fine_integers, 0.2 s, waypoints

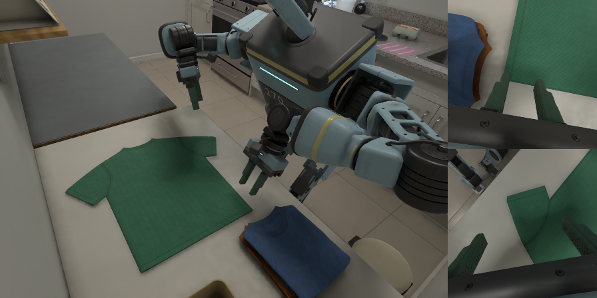R 363 -167 147, -5 39 -92, 57 77 29, 110. L 408 186 78, 42 0 -91, -1 -100 0, 36. Base. Camera 774 536 626, -47 -60 -65, -82 57 6
36328,-16736,14673,-8632,-27953,-5381,11000,40785,18585,7830,30673,-110,6757,3554,0,0,0

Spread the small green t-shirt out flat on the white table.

35328,-13367,14303,-8372,-28549,-4549,11000,40746,18570,7811,30671,-111,6745,3554,-8,-2,0
